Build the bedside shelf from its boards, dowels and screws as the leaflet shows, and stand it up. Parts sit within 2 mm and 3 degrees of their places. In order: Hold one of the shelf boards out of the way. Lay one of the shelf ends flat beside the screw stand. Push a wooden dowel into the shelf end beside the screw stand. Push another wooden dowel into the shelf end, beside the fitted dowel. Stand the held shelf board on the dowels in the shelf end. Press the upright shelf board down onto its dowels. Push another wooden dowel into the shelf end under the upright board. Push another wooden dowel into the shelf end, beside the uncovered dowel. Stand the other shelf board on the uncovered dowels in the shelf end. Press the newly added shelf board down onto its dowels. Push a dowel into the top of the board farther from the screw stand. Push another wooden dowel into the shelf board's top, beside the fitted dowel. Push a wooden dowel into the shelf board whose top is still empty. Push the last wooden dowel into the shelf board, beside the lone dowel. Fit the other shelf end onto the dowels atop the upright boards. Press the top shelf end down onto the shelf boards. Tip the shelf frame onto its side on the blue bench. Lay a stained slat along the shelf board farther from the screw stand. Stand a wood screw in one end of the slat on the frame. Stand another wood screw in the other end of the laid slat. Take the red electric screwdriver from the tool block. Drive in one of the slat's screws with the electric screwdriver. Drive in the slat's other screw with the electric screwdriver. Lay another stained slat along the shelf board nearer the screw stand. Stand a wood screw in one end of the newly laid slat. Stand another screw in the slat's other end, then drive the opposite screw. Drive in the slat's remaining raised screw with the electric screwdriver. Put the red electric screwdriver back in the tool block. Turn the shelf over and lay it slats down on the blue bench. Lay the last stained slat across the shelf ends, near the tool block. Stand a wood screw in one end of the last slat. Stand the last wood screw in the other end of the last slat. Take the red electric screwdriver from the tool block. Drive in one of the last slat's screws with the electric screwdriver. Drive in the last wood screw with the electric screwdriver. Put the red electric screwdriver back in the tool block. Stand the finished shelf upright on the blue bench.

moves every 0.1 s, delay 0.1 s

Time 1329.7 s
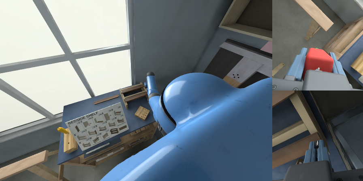C549 R536698422500600500599500512007e534629343 L307652236470593519554500584046e394634213 E457548

hold
hold
R500498500
R500491500
R500485500
R501489499
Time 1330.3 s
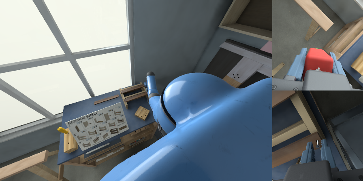C549 R536697422500600500599500512018e534629343 L307652236470593519554500584046e394634213 E457548

R501496499
hold
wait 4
R501500500
hold
hold
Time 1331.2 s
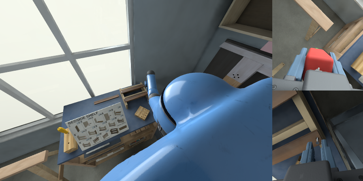C549 R536694422500600500599500512018e534629342 L307652236470593519554500584046e394634213 E457548

R496498497501495501500
R491495494502490503500
R489495490503487503500
R489495486504485502500
R488499480503484501500
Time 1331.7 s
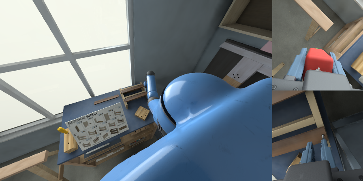C549 R532692419497600503596502528018e533633338 L307652236470593519554500584046e394634213 E457548

R489502476502484500500
R488508471501484500500
R487512467500483499500
R487515463500483498500
R487517461500483498500
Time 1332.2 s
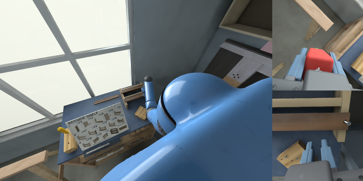C549 R525696403496600505582500557018e530645323 L307652236470593519554500584046e394634213 E457548

R488519460499484498500
R489519460498484498500
R490517462497485498500
R491515465498486498500
R493513470498488499500
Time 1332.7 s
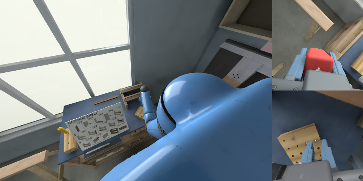C549 R518705382499600502561499579018e529653303 L307652236470593519554500584046e394634213 E457548

R495511475498490499500
R498506486
R500501495
hold
hold
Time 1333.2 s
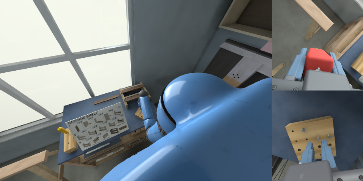C549 R516709373500600500552500586018e529655294 L307652236470593519554500584046e394634213 E457548

R501508501
R501516500
R502517499
R502515499500501500500
R501512500
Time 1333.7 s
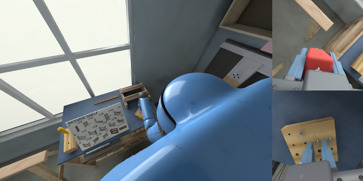C549 R517716373500600500552500585018e529655294 L307652236470593519554500584046e394634213 E457548

R500509500
R500505500
hold
hold
R501500500500500501497
R501500500500500501508
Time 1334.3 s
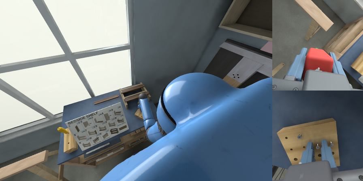C549 R517719373500600500553500585018e529655294 L307652236470593519554500584046e394634213 E457548

hold
R500500499500500500497
hold
R501499500
hold
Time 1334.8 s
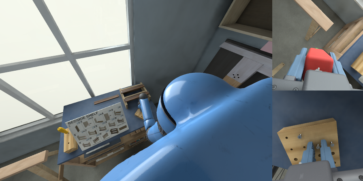C549 R517719372500600500553500585016e529655294 L307652236470593519554500584046e394634213 E457548

R500500500500500500508
R500500500
hold
hold
R501500500500500500497
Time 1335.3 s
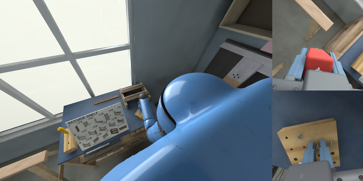C549 R517719373500600500553500585014e529655294 L307652236470593519554500584046e394634213 E457548

hold
hold
hold
R500499500500500500497
hold
hold
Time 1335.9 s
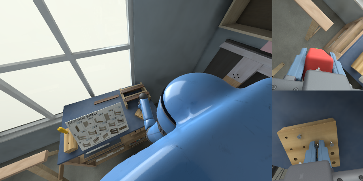C549 R517719373500600500553500585007e529655294 L307652236470593519554500584046e394634213 E457548

R501499500
R501491500
R500481500500500500496
R500477499500500500497
R501479499
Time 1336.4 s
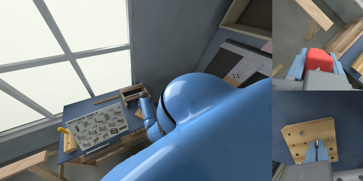C549 R517713373500600500553500585006e529655294 L307652236470593519554500584046e394634213 E457548

R501488500
hold
hold
hold
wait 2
R491494509500503501500
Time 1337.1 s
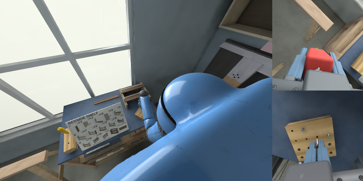C549 R517709373500600500553500585006e529655294 L307652236470593519554500584046e394634213 E457548

R480488518501506502500
R473483520503508502500
R470479518505509502500
R466474514506509503500
R464472509506510504500
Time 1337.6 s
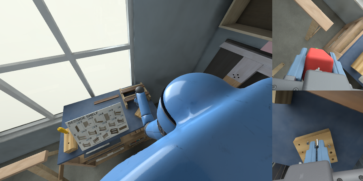C549 R505702381497600504562498578006e526654301 L307652236470593519554500584046e394634213 E457548

R462474506504511504500
R460478506503512503500
R460486511500513502500
R462495515497514501500
R468501518494513499500
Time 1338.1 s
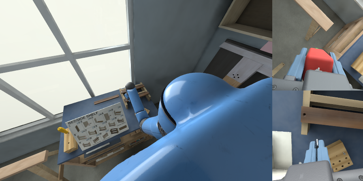C549 R484690386494599512578497562006e518651308 L307652236470593519554500584046e394634213 E457548

R476505518493510498500
R484506515493508498500
R490505511494507498500
R495502506
hold
